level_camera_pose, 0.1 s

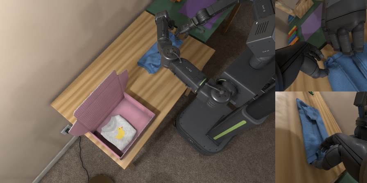R 247 1074 846, -5 100 -1, -99 -5 -10, 33, tips 12 17 104, 18 62 105, 3 62 105, -10 63 102, -23 64 92. L 171 1072 913, -4 100 -6, -63 -7 -77, 33, tips 12 -17 104, 18 -62 105, 3 -62 105, -11 -63 102, -24 -64 92. Base. Camera 1116, -4 92 40, 100 4 0
R562769461495600499401495490033t500500500i500500500m500500500r500500500l500500500 L543768478496600494437493423033t500500500i500500500m500500500r500500500l500500500 B500500500

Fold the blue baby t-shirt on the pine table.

L543768478496600494437493423034
